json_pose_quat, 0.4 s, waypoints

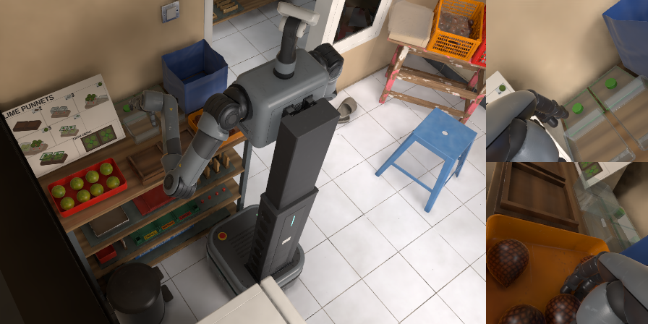R 373 5 28, -9 -12 -99, 59 79 -15, 46, tips 16 16 124, 26 78 125, 6 78 124, -13 40 66. L 464 317 189, 0 -1 -100, -100 -2 0, 96, tips 17 13 122, 29 -106 123, 6 -107 125, -18 -107 121. Base. Camera -754 814 1726, 43 -37 -82, -57 -82 7
{"right": {"position": [0.373, 0.005, 0.028], "rotation": [0.026, -0.313, -0.947, 0.071], "gripper": 0.046, "thumb": [0.016, 0.016, 0.124], "index": [0.026, 0.078, 0.125], "middle": [0.006, 0.078, 0.124], "ring": [-0.013, 0.040, 0.066]}, "left": {"position": [0.464, 0.317, 0.189], "rotation": [0.003, 0.715, -0.699, 0.005], "gripper": 0.096, "thumb": [0.017, 0.013, 0.122], "index": [0.029, -0.106, 0.123], "middle": [0.006, -0.107, 0.125], "ring": [-0.018, -0.107, 0.121]}, "base": [0.000, 0.000, 0.000]}

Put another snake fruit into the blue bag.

{"right": {"rotation": [0.027, -0.314, -0.946, 0.071], "gripper": 0.028, "thumb": [0.017, 0.024, 0.122], "index": [0.026, 0.074, 0.124], "middle": [0.006, 0.074, 0.124], "ring": [-0.013, 0.040, 0.064]}}
